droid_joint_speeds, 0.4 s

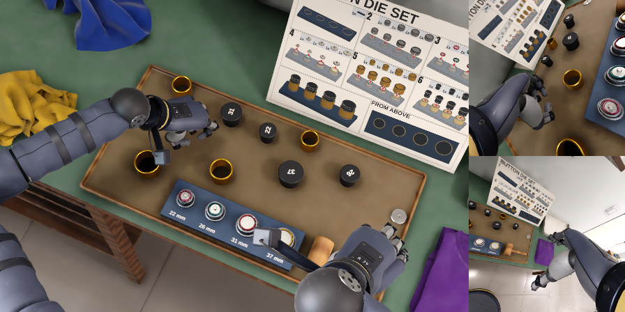R joints 128 19 -80 103 -87 100 -96, 433 5 396, 0 0 -100, 100 0 0, 96, tips 15 -12 123, 21 106 124, 4 106 125, -13 107 122, -28 104 102. L joints 53 76 -57 94 88 -50 -11, 542 419 54, -1 0 -100, -91 41 1, 6, tips 18 -32 106, 18 -62 108, 7 -43 74, -10 -41 63, -22 -40 57. Torso joints 620. Camera 147 -38 1321, 31 27 -91, 65 -76 0

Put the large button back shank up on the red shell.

[0.01, 0.00, 0.00, 0.00, 0.00, 0.00, 0.00, 0.00, 0.000, 0.000, 0.000, 0.000, 0.000, 0.000, 0.000, 0.000, 0.000, 0.000, 0.000, 0.000, 0.000, 0.000, 0.000, 0.29, -0.64, 0.08, -1.30, 0.39, -0.44, -1.26, 0.93, 0.000, 0.000, 0.000, 0.000, 0.000, 0.000, 0.000, 0.000, 0.000, 0.000, 0.000, 0.004, 0.002, 0.000, 0.004, -0.003]
